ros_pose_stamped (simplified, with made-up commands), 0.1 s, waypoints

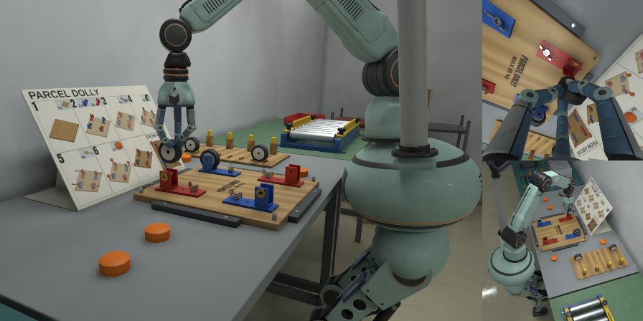R 436 308 941, 0 0 -100, 100 4 0, 12, tips 0 -7 145, 16 9 146, -15 8 147. Base. Camera -85 1037 1114, 41 -88 -24, -90 -43 2
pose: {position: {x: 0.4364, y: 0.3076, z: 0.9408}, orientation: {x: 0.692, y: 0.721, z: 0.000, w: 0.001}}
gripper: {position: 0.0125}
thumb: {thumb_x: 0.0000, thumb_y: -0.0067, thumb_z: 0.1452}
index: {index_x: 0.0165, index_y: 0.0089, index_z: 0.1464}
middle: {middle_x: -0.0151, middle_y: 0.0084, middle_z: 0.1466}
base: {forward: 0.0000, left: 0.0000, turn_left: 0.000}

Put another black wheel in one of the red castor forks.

pose: {position: {x: 0.4321, y: 0.3278, z: 0.9340}, orientation: {x: 0.692, y: 0.722, z: 0.003, w: -0.001}}
gripper: {position: 0.0000}
thumb: {thumb_x: 0.0000, thumb_y: -0.0028, thumb_z: 0.1432}
index: {index_x: 0.0004, index_y: 0.0044, index_z: 0.1391}
middle: {middle_x: 0.0007, middle_y: 0.0031, middle_z: 0.1385}
base: {forward: 0.0001, left: -0.0003, turn_left: 0.000}
